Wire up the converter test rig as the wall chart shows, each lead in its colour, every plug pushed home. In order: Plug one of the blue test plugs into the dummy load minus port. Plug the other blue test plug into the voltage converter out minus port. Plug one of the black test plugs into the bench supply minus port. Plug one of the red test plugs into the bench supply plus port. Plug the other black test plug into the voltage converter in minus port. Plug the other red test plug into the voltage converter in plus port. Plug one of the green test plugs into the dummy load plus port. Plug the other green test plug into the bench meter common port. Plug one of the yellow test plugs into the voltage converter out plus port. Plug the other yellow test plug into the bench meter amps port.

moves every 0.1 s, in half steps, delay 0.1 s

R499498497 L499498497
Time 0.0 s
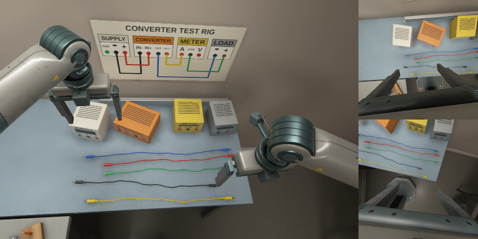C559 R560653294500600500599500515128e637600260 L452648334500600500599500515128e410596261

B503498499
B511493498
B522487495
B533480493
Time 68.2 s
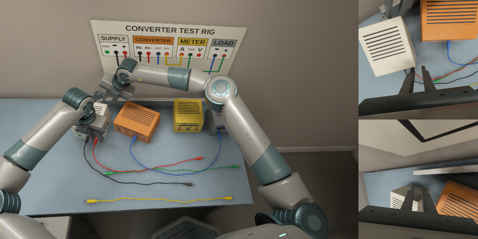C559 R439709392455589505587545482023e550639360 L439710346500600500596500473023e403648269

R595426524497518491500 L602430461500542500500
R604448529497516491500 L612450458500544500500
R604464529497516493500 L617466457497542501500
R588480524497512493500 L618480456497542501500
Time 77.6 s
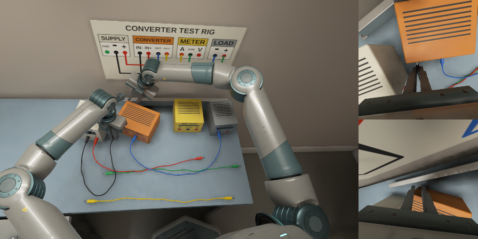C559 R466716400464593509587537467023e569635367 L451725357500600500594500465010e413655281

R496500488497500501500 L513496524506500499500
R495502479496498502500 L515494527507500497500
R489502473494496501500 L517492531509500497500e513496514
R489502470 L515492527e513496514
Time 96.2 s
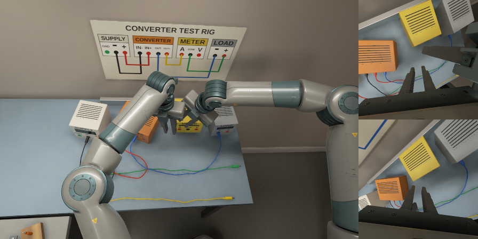C559 R525694362475595516575530441023e621611333 L512694351518598495596481478023e459642281

R494502501 B511484491
B520470483
B524458476
B526453474
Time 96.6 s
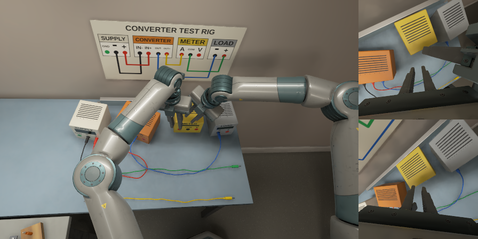C559 R534695372476596516574529439023e629611337 L520695361519598494595480475023e466642289

B525455475
B520465480
B512479488
hold
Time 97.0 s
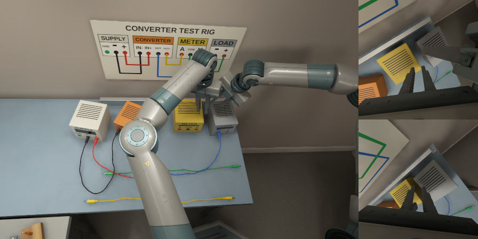C559 R561696390476596517569529434023e652610349 L547696380517598492593481468023e486641312

hold
hold
hold
hold
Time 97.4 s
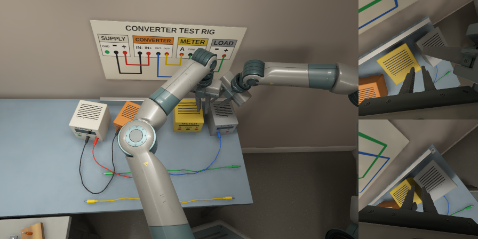C559 R560694389477596518569529434023e654610349 L545695379518598493593481468023e487641314

hold
hold
hold
hold
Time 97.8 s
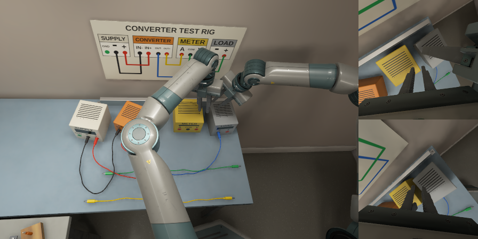C559 R561695390477596518569529434023e655610350 L547695380518598492593481468023e488642315

hold
hold
R510498482498506499500
R519498462498512496500
R534498433495520494500
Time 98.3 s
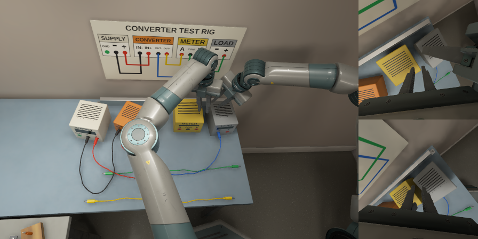C559 R561695389477596518569529433023e655610350 L546695380518598492593481468023e488642315

R544498411494528491500 L502496497
R553498398490532490500e515454474 L513496506498494496500
R555500389488534489500 L526496518497488491500
R556500388488536489500 L545496534493478483500
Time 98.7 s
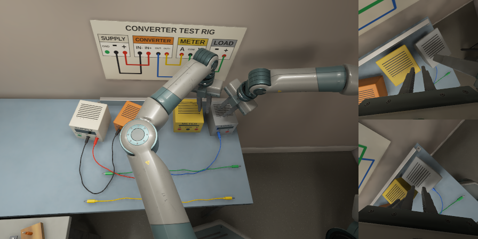C559 R568695377483597517559524423023e658604346 L547695380518598493593481468023e488642314

R557500389488536489500 L560496547493472478500
R557504386487536491500 L572494555492468473500
R556510388487536491500e509468480 L578492559493466471500
R554524391486536493500e506476485 L579492562496464471500
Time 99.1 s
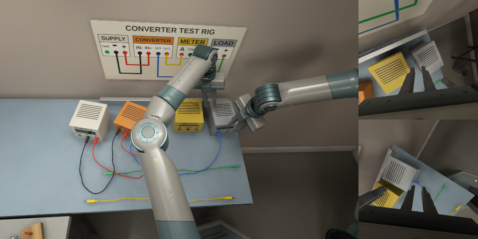C559 R577696358492599513543515411023e661596341 L556694387531595492593468483023e496644318

R550540396486536493500e497488493 L577492561498464472500
R543562406485536494500e491506506 L573492563501464471500
R539578420486534495500e483522517 L570492561501466471500
R528588439488528496500e481544531 L558492550503472475500
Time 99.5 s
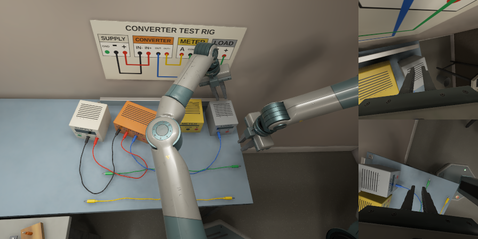C559 R586702341498600506523507403023e661592339 L569693398547588498588453503023e506648322

R519588455490520498500e489568544 L541494536503480482500
R511576471494512498500e492570543 L524494519502488490500
R507560483e492556533
R502536490
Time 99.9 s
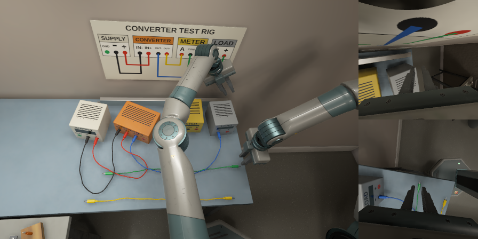C559 R590717332500600500509500400023e659601345 L577693406557582505581442515023e510650323

hold
hold
hold
hold
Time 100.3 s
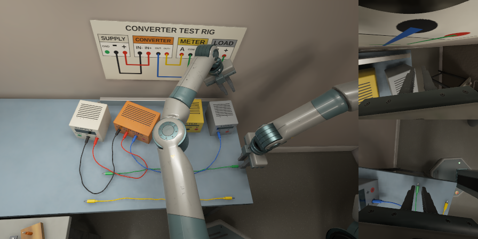C559 R591721331500600500508500400023e657604347 L578692406558581506580442515023e510651323

hold
hold
R500498500
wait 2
L498498496
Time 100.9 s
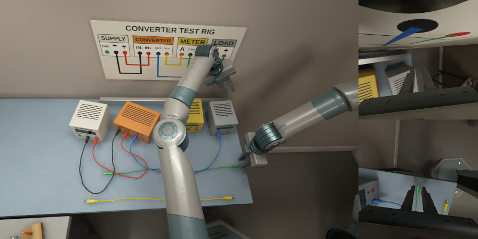C559 R591721331500600500508500400023e658604347 L578693406558581506580442515023e510651323

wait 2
R492510497
R485522497
R478540497500498500500e476544525
R475550497e478566531
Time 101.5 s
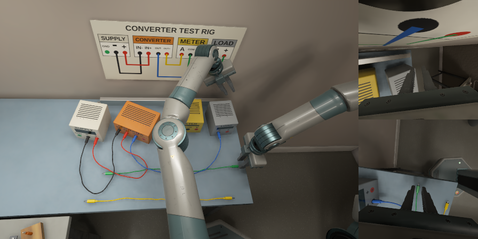C559 R590723331500600500508500400023e656606347 L578693406558581506580442515023e509651323

R481550496e484566530
R490540498
R497522498
R499510497
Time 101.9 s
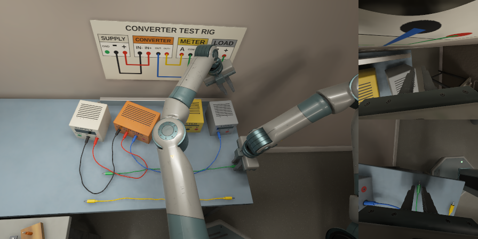C559 R586731331500600500509500400023e653615352 L577693406558581506580442515023e509651323

hold
hold
hold
R499498497500500500477
hold
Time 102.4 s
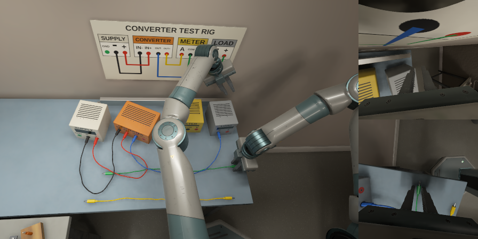C559 R586733331500600500509500400023e652616352 L577693406558581506580442515023e509651323

hold
hold
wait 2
R512482504502496501500
R528464509502492501500
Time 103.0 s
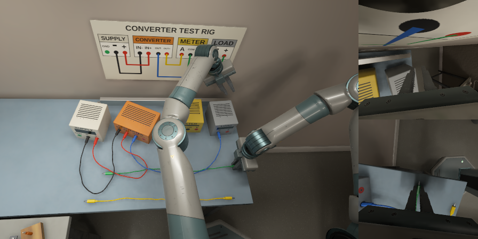C559 R586733331500600500509500400010e652616352 L578693406558581506580442515023e509651323

R555442523500482500500
R577434534500472500500e610468471
R596440540498464499500e640494470
R607456545500460500500e653524469
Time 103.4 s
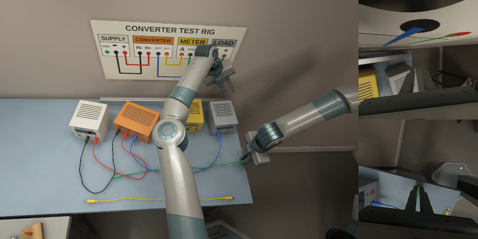C559 R596723336499600500521500402010e664612349 L577692406558581506580442515023e509651323

R615476548501460498500e654546468
R620488552501460498500e648562462
R620496552499460497500e637564456
R620498552499460497500e629556448
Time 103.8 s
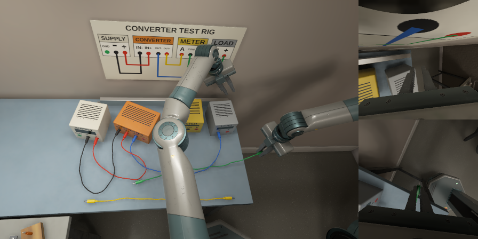C559 R616719344499600500543501410010e691617343 L578693406558581506580442515023e509651323

R619498553501458498500e618558443
R618498555501458498500e607560440
R613498561501460498500e590554443
R599500571501460498500e561538457
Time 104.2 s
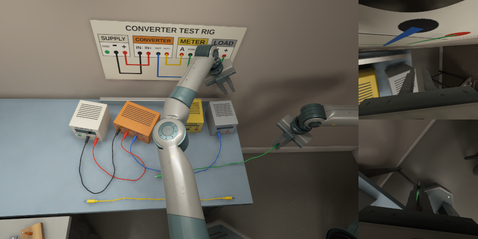C559 R636719354499600500564500423010e713628333 L578693406558581506580442515023e509651323

R562498589501460498500e521520488
R520498604502460497500e477502523 L498498496
R471496609502460497500e435492555
R433496597503460499500e411486569
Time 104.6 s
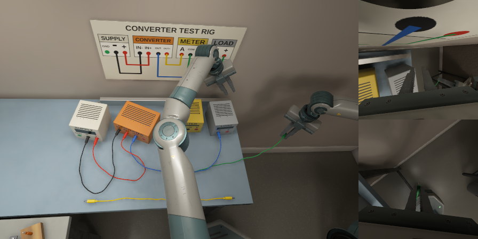C559 R646719369500600499580500440010e720632329 L578692406558581506580442515023e509651323

R402496561503458499500
R384498520502460501500
R378498476502460501500
R379496450502460501500e416488544
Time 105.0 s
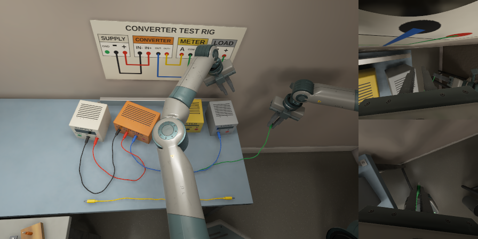C559 R631719379500600500592500460010e705630340 L578693406558581506580442515023e509651323

R382496435502460501500e417486540
R383496431502460501500e411486538 L499500497
R384498429499460502500e406490537 L497516501
R385500430499460502500e401490534 L497540505
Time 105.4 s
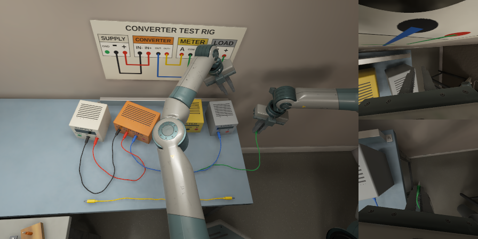C559 R610719369500600501599500483010e691627347 L578693406558581506580442515023e509651323

R384498432499460502500e398494531 L497574505
R388500437500460500500 L499602502
R402508452500466500500 L499618497
R420518471500474500500 L499616494
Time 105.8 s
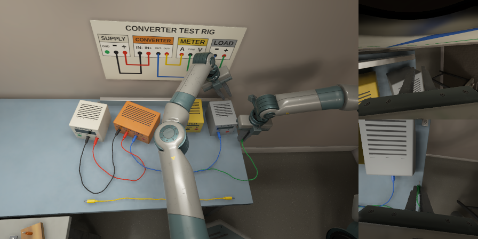C559 R591719358500600500600500507010e674625352 L577706407558581506580442515023e510657323

R448528498 L498592492e504548498
R471532514 L501564488e499532497
R487522515 L500532490e499518497
L501512491
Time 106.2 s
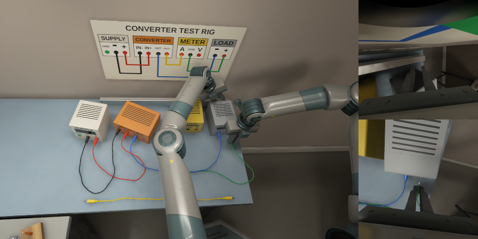C559 R582724358500600500599500516010e663628355 L577722407558581506580442515023e510666322

hold
hold
R501498498
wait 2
R497498508
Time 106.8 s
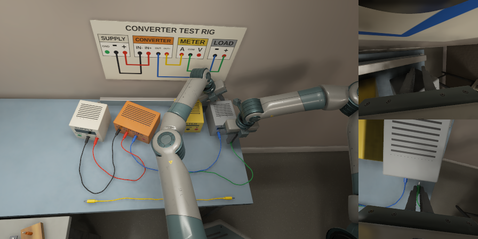C559 R582725359500600500599500516010e662629355 L577723406558581506580442515023e509668322

R495498518 L499498494
R495498525
R495498525
R495498521
